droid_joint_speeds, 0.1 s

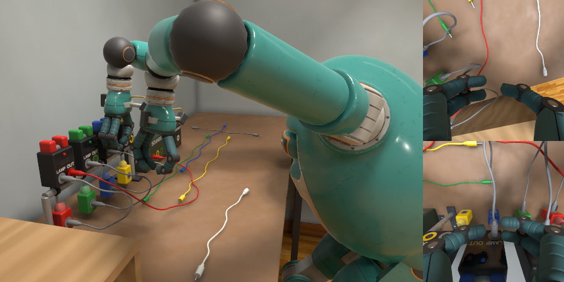R joints 129 23 -72 55 91 -96 -23, 594 72 156, 9 -1 -100, 10 100 0, 21, tips 0 -20 129, 12 18 131, -12 18 131. L joints 139 75 -95 119 102 -85 36, 468 195 144, 10 12 -99, -82 57 -1, 20, tips 0 19 130, 12 -18 131, -12 -18 130. Torso joints 345. Base. Camera 264 846 414, 11 -95 -29, -99 -12 0

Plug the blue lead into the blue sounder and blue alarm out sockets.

[-0.16, 0.73, 0.13, 1.14, 0.06, -0.13, 0.88, 0.84, 0.000, 0.000, 0.000, 0.000, 0.000, 0.000, 0.000, -0.012, -0.002, -0.01, -0.28, 0.04, -0.02, 0.02, 0.02, 0.44, 0.84, 0.000, 0.000, 0.000, 0.000, 0.000, 0.000, 0.000, 0.000, 0.000, -0.001, -0.004, 0.001, 0.00]
